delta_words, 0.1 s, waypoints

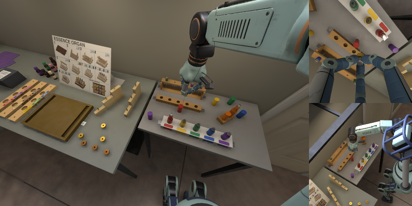R 141 382 345, 0 100 2, -99 0 11, 8, tips 0 -13 146, 10 5 145, -10 5 146. Base. Camera 592, 0 81 59, 100 0 0

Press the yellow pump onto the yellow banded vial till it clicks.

R right 4 down 1 near 65 tipnear 1 close 8t500511495i485492491m515492491 B500500500
